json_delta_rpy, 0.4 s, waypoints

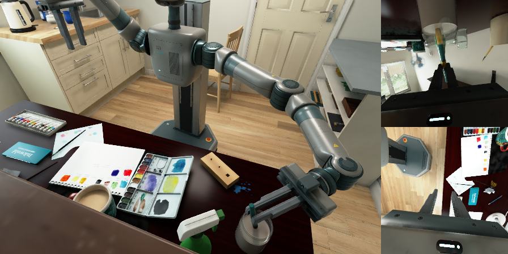R 541 -118 376, 0 0 -100, 100 8 0, 45. L 735 651 170, 76 -63 -14, 64 77 -2, 13. Base. Camera 994 623 610, -67 -37 -64, -49 87 1

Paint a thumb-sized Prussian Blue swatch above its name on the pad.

{"right": {"position": {"x": -0.2, "y": 0.3, "z": 0.2}, "rotation": {"roll": -0.1, "pitch": 0.0, "yaw": 0.3}}, "left": {"position": {"x": 1.9, "y": 4.9, "z": 0.0}, "rotation": {"roll": 3.5, "pitch": -3.3, "yaw": -0.8}, "grip": 0.00}, "base": {"forward": -0.2, "left": 0.0, "turn_left": 0.0}}
